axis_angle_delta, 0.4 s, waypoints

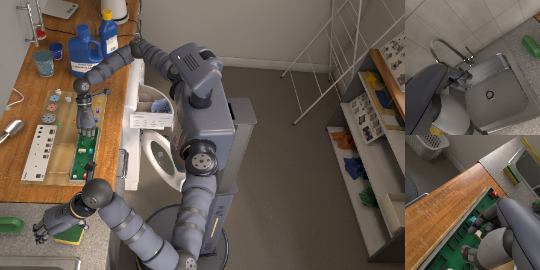R 449 -225 75, 3 -1 -100, -12 99 -1, 9, tips 15 29 124, 15 64 126, 6 43 74, -10 40 66, -21 39 59. L 489 388 402, 0 0 -100, -100 0 0, 96, tips 15 12 123, 21 -106 124, 4 -106 125, -13 -107 122, -28 -104 102. Base. Camera 323 920 1431, -21 -62 -76, -98 17 13

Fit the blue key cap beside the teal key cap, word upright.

right position: -0.7 -5.5 0.0; rotation: -0.03 0.04 1.00 31.1; gripper: 1.0; thumb: 0.0 0.0 0.0; index: 0.0 0.1 0.0; middle: 0.0 0.0 0.0; ring: 0.0 0.0 -0.1; little: 0.0 0.0 -0.1
left position: 0.0 0.0 0.0
base: 0.0 0.0 0.0
